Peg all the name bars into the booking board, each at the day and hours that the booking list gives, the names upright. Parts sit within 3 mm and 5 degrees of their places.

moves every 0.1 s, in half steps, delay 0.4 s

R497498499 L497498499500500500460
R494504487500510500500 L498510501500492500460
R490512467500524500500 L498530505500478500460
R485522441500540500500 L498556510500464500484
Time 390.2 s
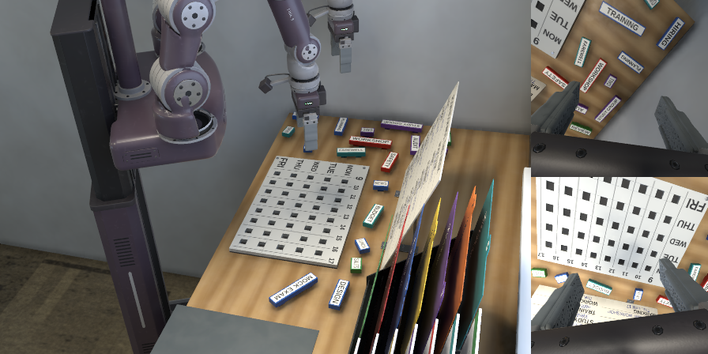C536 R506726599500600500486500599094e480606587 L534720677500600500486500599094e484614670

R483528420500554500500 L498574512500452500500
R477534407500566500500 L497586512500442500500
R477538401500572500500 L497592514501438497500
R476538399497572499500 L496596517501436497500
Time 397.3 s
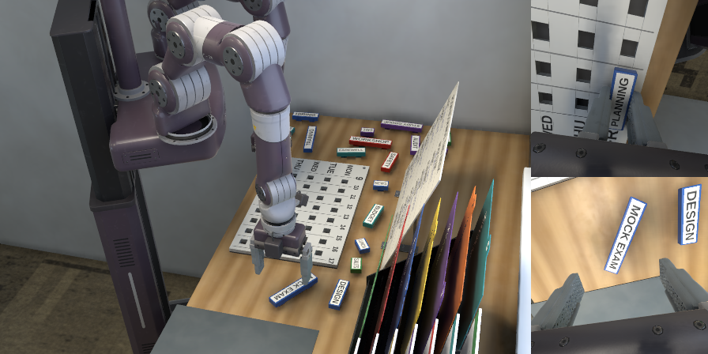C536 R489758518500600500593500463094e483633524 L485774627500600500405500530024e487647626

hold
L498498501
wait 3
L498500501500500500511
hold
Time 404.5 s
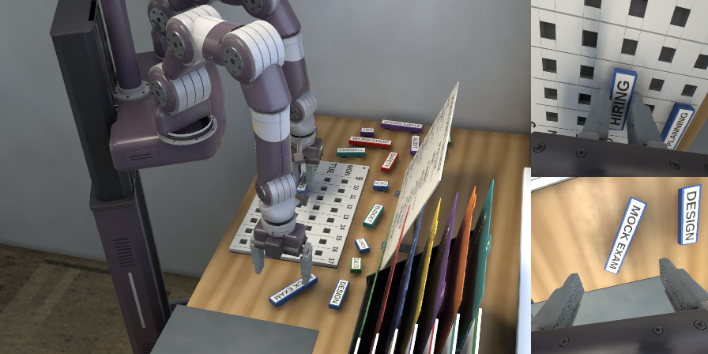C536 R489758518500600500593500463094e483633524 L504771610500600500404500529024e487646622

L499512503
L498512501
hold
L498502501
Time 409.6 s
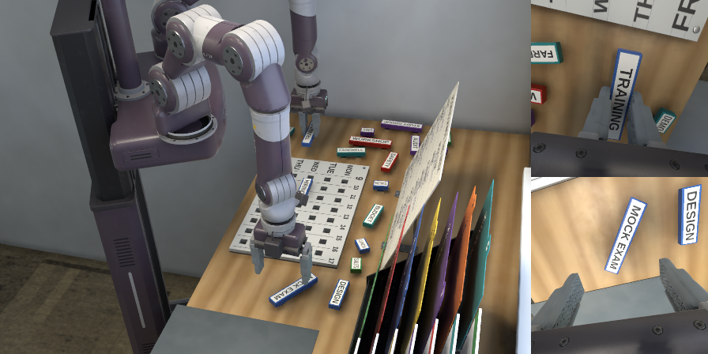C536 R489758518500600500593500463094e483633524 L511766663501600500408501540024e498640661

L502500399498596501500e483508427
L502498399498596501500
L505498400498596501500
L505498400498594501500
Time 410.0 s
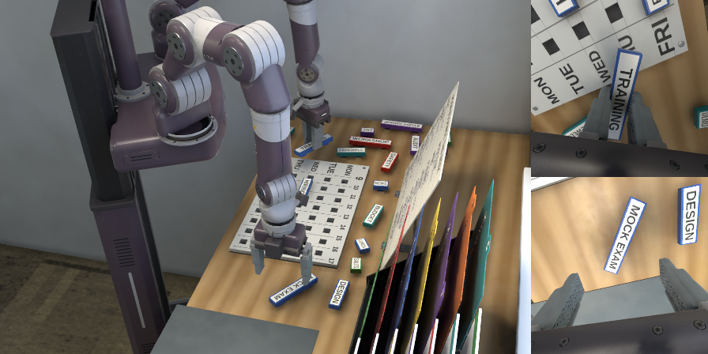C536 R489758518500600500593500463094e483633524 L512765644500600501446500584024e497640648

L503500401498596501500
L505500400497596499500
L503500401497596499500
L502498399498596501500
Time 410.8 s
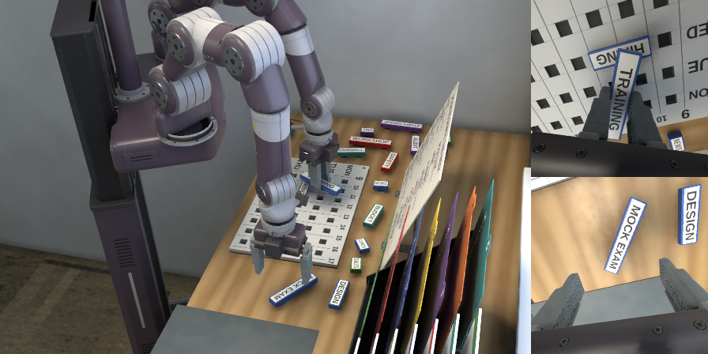C536 R489758518500600500593500463094e483633524 L514765602500600500575500567024e488646620

L503516436497566499500
L500522459498542501500
L498524481498520501500
L499516494
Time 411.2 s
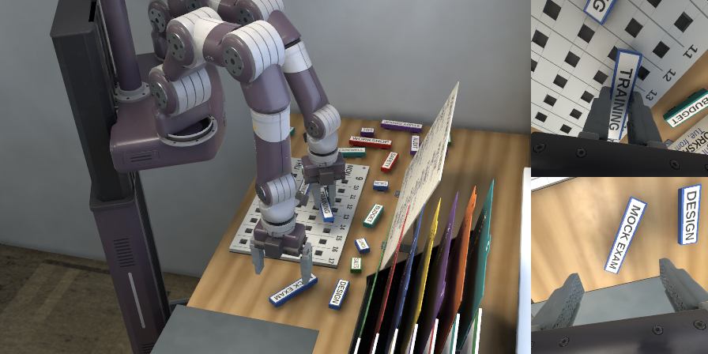C536 R489758518500600500593500463094e483633524 L515765580499600501600501504024e484654611

L499504498499500498500
hold
hold
L498504505
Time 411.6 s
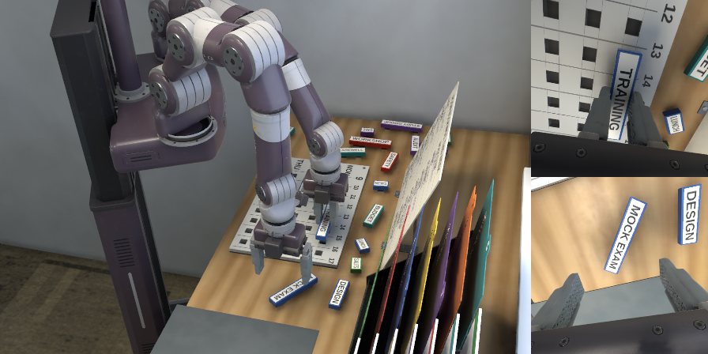C536 R489758518500600500593500463094e483633524 L515770571499600501595501470024e482663606

L497508508
L496510506
L497512503
L498512501
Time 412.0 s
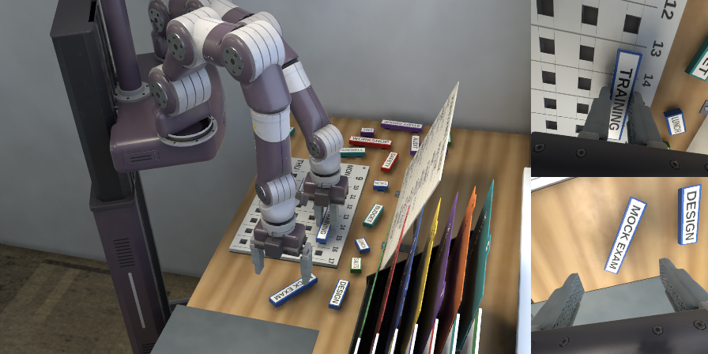C536 R489758518500600500593500463094e483633524 L515771570500600500595501470024e482664606

L498510501
L498506501
hold
hold
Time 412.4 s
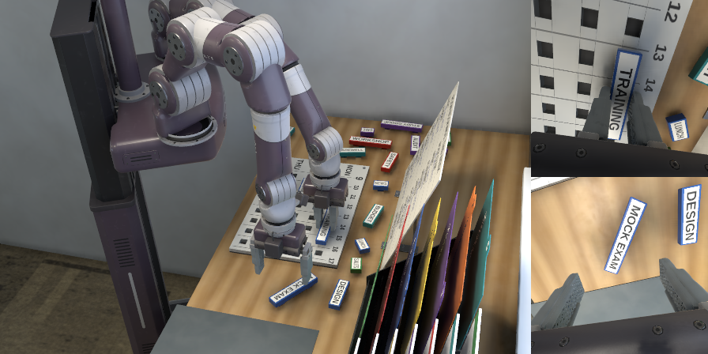C536 R489758518500600500593500463094e483633524 L515773571499600501595501470024e482665606

hold
L498498501500500500500
hold
hold
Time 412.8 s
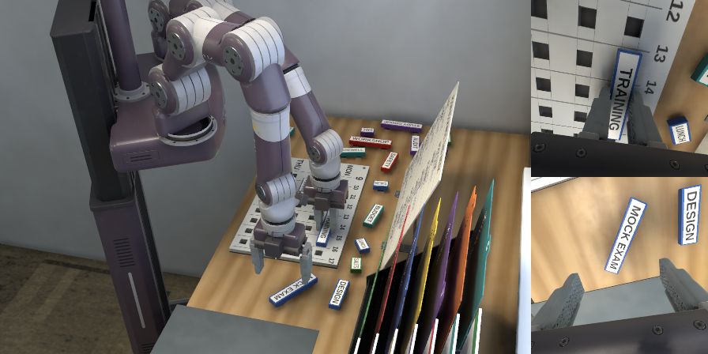C536 R489758518500600500593500463094e483633524 L515774571500600500595500470024e482667606

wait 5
L498498501500500500511
hold
hold
L497498503
L497494503
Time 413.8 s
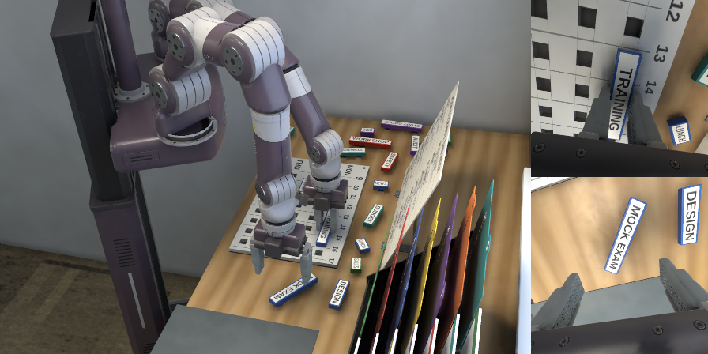C536 R489758518500600500593500463094e483633524 L515774571499600500595501470024e483667606

L500476504
L504462509500496500500
L519462524500476500500
L536472543500452500507
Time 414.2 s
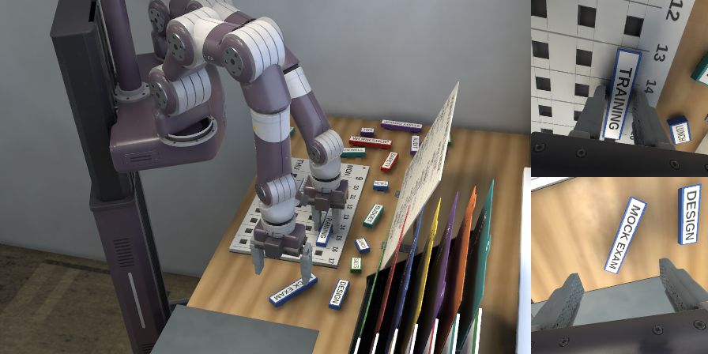C536 R489758518500600500593500463094e483633524 L515774571499600500595501470035e483667606

L556486563500430500500
L567494575502416499500
L572498580502410499500
L572498580502408499500
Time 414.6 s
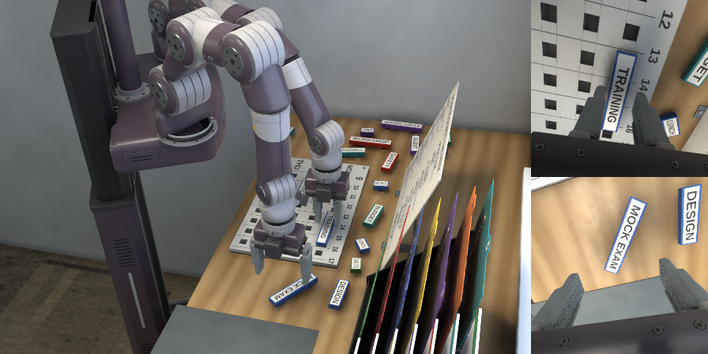C536 R489758518500600500593500463094e483633524 L517768573500600500597500477035e483661608

L570500581500408500500
L569498579499410498500
L565498574501414497500
L556500565502420499500
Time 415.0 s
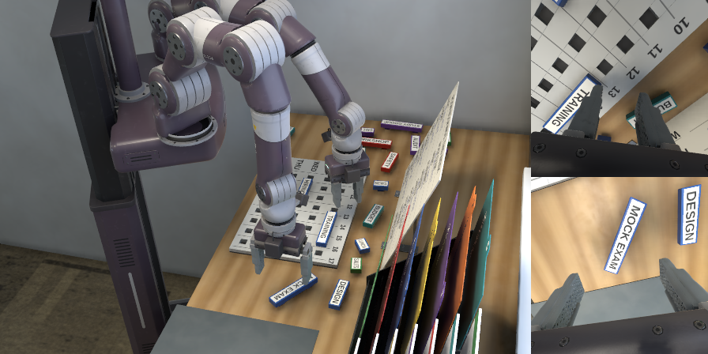C536 R489758518500600500593500463094e483633524 L531767588499600500594501534042e491660617

L542506547502436499500
L527508532501456497500
L512504517501478497500
hold
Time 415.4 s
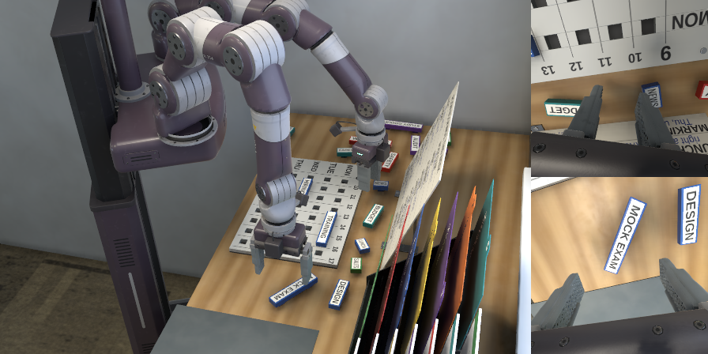C536 R489758518500600500593500463094e483633524 L546767604499600499553501585042e499664628

hold
L498500501
L496518502
L494536502
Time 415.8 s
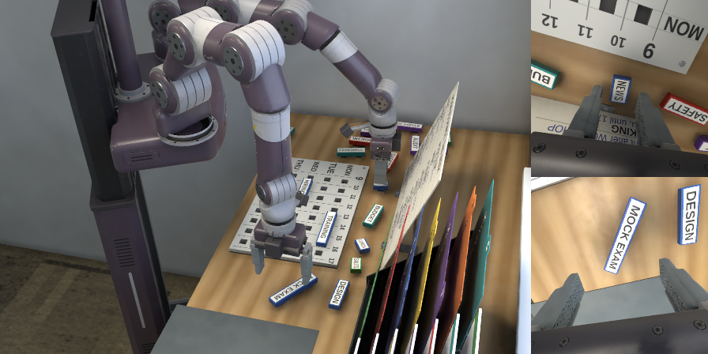C536 R489758518500600500593500463094e483633524 L553768611500600500520500598042e502668633

L494538502
L496526502499500498460
L498512501499500498460
L498502501500500500476
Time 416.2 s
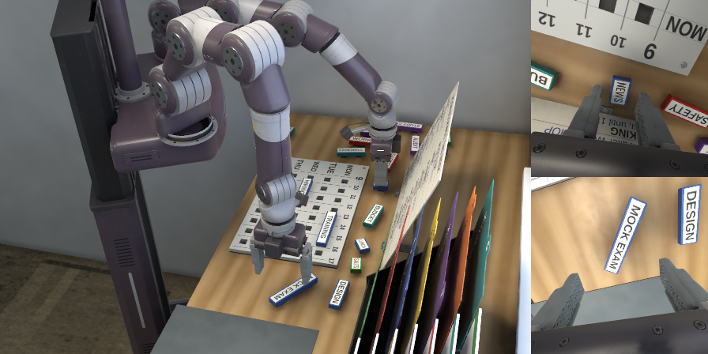C536 R489758518500600500593500463094e483633524 L552771611500600500521500598042e502670633

hold
L496498502
L494480502
L489460505498504501500
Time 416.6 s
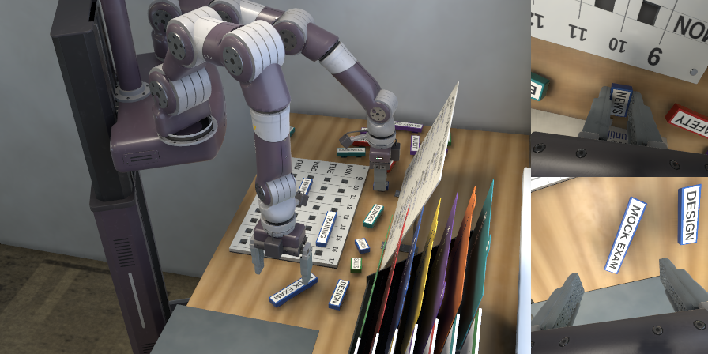C536 R489758518500600500593500463094e483633524 L552776611500600500521500598024e502675633

L472450510498520501500
L449454518500542500500
L425468524500564500500
L408482529501578502500
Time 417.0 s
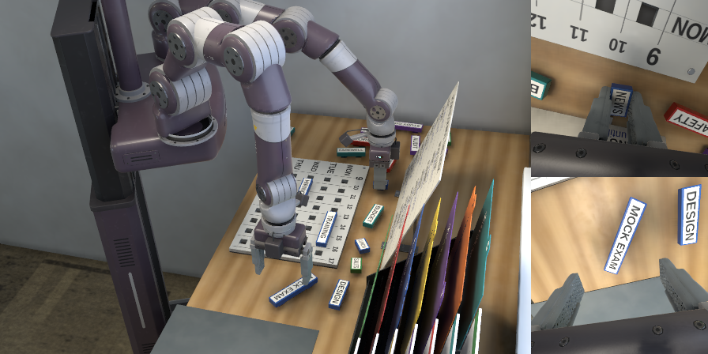C536 R489758518500600500593500463094e483633524 L552772612500600500522500598024e502670633

L400492530501584502500
L400496530501586502500
L401498532501586502500
L401498532501586502500
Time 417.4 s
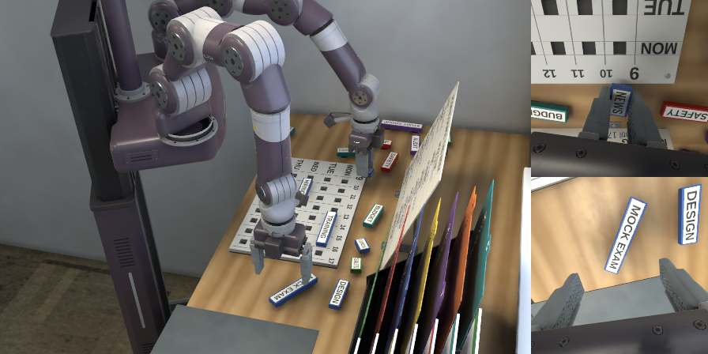C536 R489758518500600500593500463094e483633524 L540766615501600499553500585024e500656633

L399498533501584502500
L402500531501582502500
L415508526501572502500
L434514520500558500500
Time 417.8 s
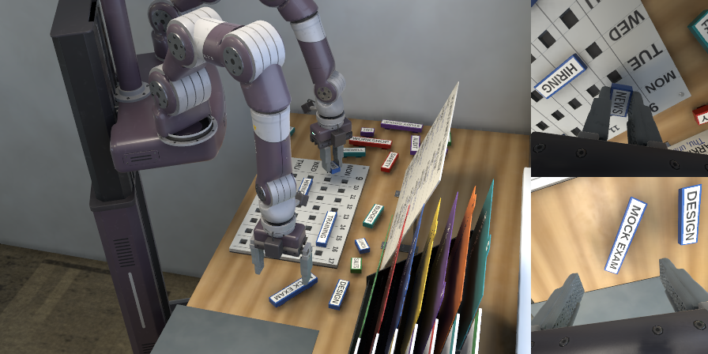C536 R489758518500600500593500463094e483633524 L520765622500600499593500537024e494645634

L458520514500536500500
L477524508500516500500
L491516504500506500500
hold
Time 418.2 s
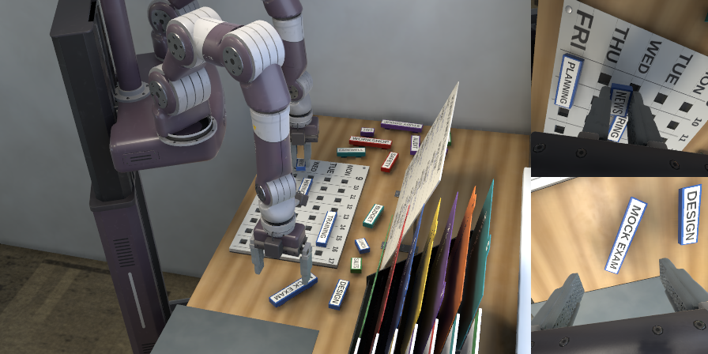C536 R489758518500600500593500463094e483633524 L500767628500600500597500477024e489641633

hold
L500504504
Re498500501 L501510506e514512498
L500514504e512514497
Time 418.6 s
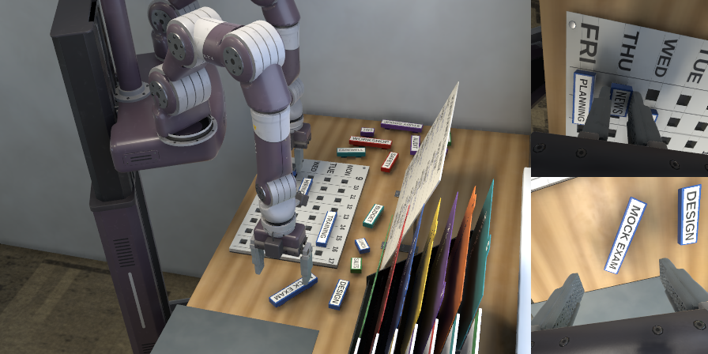C536 R489758518500600500593500463094e483633524 L497770628500600500595500470024e489644632

L499514503
L498514501500500500500
L498512501
hold
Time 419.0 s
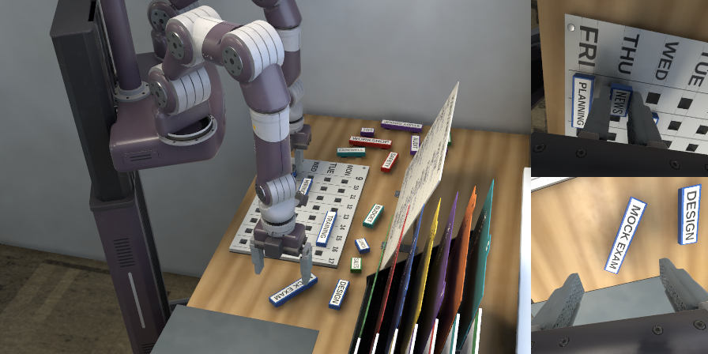C536 R489758518500600500593500463094e483633524 L497772629500600500595500470024e491646632

hold
hold
L498498501
hold
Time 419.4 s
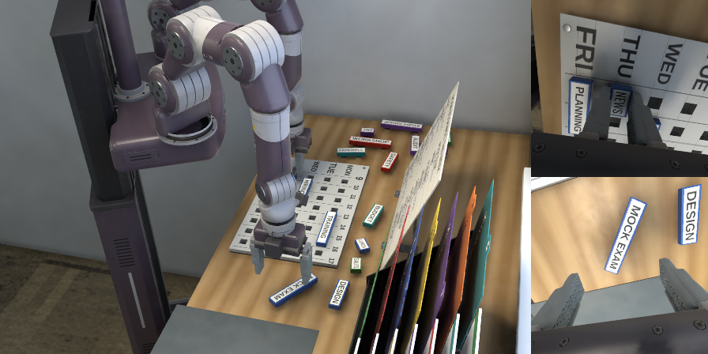C536 R489758518500600500593500463094e483633524 L497774629500600500595500470024e492648632

hold
hold
L498500501500500500511
hold
hold
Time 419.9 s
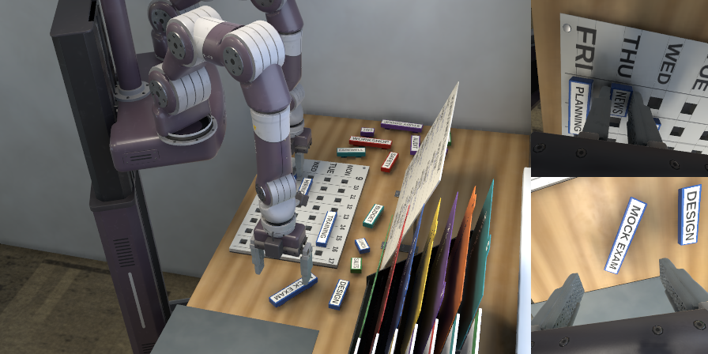C536 R489758518500600500593500463094e483633524 L497774629500600500595501470024e492648632

L499498503
L499496503
L497482503
L497466508
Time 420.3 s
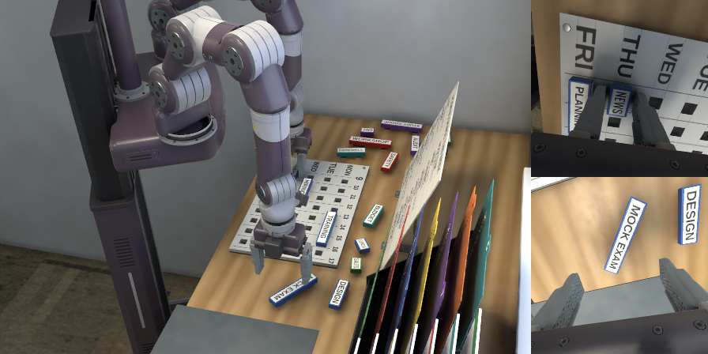C536 R489758518500600500593500463094e483633524 L497775629499600500595501470035e492648632

L498462525500502500500
L496468547500504500507
L495482574500508500500
L493494595500510500500
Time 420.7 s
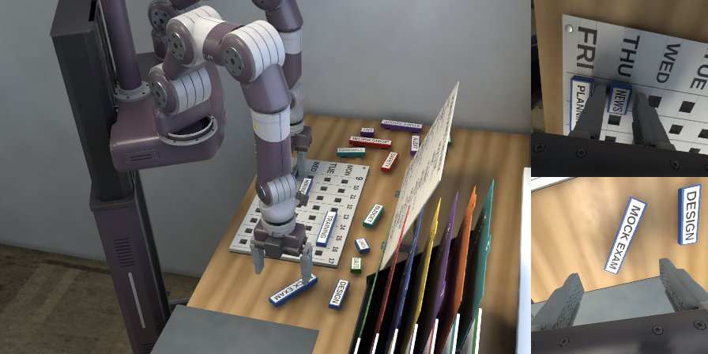C536 R489758518500600500593500463094e483633524 L497772629500600500595500470035e491646632

L494498603500510500500
L493498605500510500500e520500592
L493500605500510500500e515502596
L494500603502510499500e505502598
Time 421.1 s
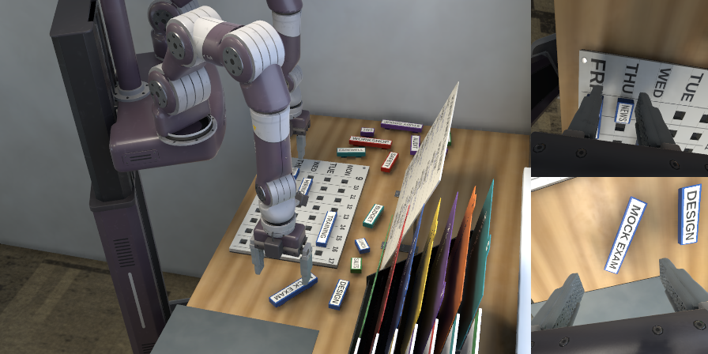C536 R489758518500600500593500463094e483633524 L497767641500600500594500466042e492640641

L494500596502510499500e496502591
L493500590502510499500e492502582
L495504570502508499500e492506562
L497508549e494510542
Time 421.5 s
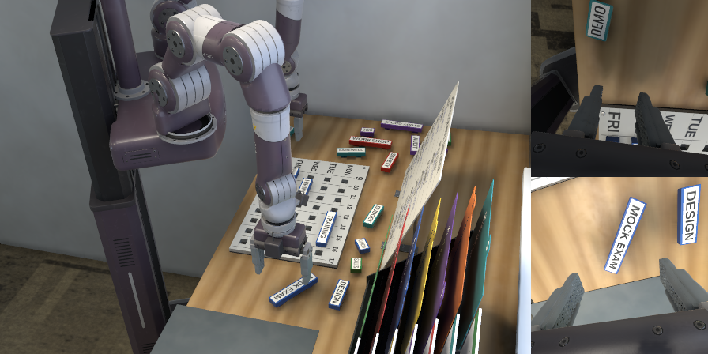C536 R489758518500600500593500463094e483633524 L496767663499600499591500459042e496640661

L499508527502502499500e498508520
Le501504506
hold
hold
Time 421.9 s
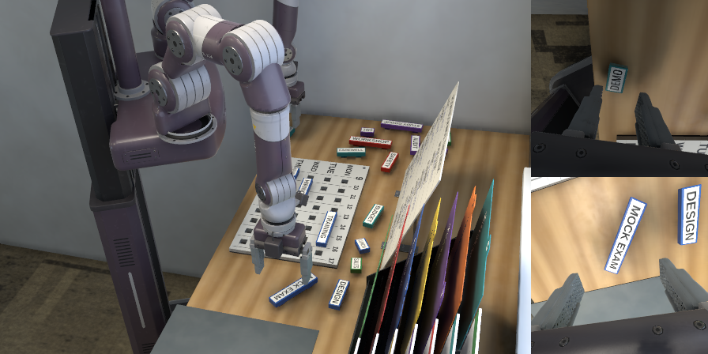C536 R489758518500600500593500463094e483633524 L495767680500600499588500453042e494640679

L497520503
L498540505
L498540505
L499526503500500500460
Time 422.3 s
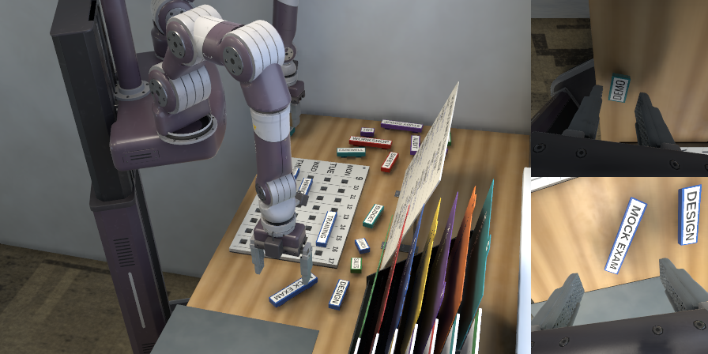C536 R489758518500600500593500463094e483633524 L495768682500600500588500453042e494641682

L498512501500500500460
L498502501500500500472
hold
L498498501
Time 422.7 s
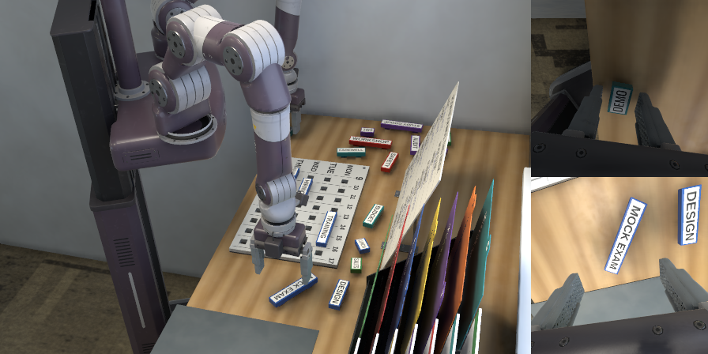C536 R489758518500600500593500463094e483633524 L495775683500600500588500453041e496648683

L497480499
L498458494499496498500
L493450479500476500500
L490456461500452500500
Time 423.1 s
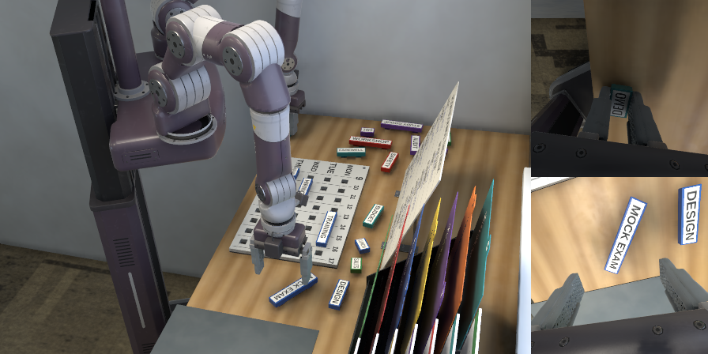C536 R489758518500600500593500463094e483633524 L495776683499600500588501453024e496649683

L485472441500428500500
L482486427500412500500
L479494422498406501500
L479496422498404501500
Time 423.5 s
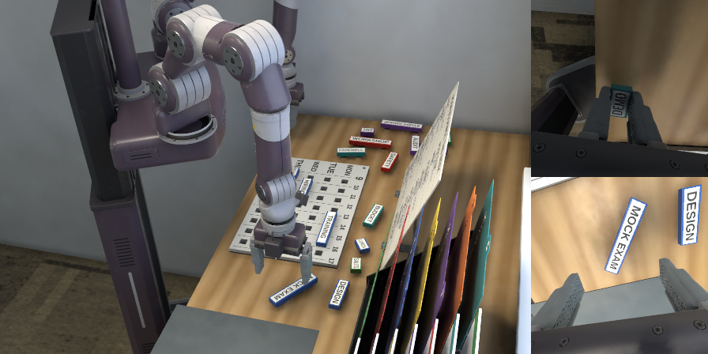C536 R489758518500600500593500463094e483633524 L495768680500600500593500464024e495642681

L479498422498402501500
L477500423497402499500
L477500423497404499500
L479500422497404499500
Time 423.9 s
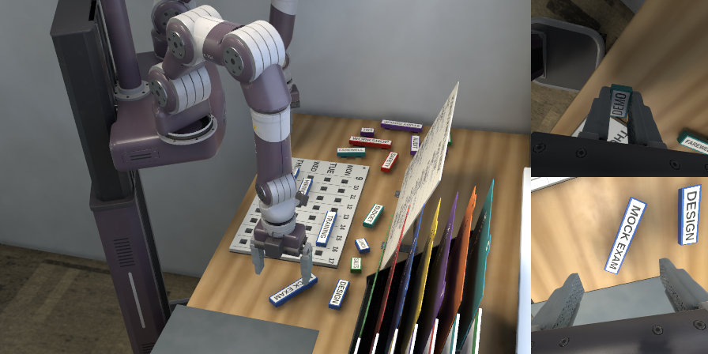C536 R489758518500600500593500463094e483633524 L491765662500600501594500535024e494638662

L481498421498404501500
Re498500501 L481498421498404501500e477500423
L480500424497402499500
L480500424497402499500
